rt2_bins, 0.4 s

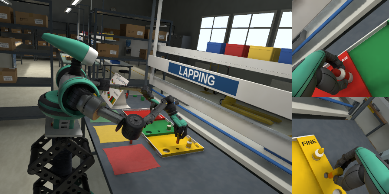R 601 -308 963, 1 1 -100, 51 -86 0, 14, tips 15 29 124, 24 58 126, 6 58 125, -10 43 56, -22 42 50. L 688 180 915, 0 0 -100, -100 0 0, 23, tips 15 -26 124, 24 -64 126, 6 -64 125, -10 -43 56, -22 -41 51. Base. Camera -85 -1187 1491, 43 86 -27, 90 -41 11

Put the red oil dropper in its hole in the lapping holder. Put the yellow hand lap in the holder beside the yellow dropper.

0 128 128 128 128 128 128 254 128 128 128 128 128 128 128 128 128 128 128 128 128 128 128 128 128 123 128 128 128 233 128 128 128 128 128 128 128 128 128 128 128 128 128 128 128 128 128 128
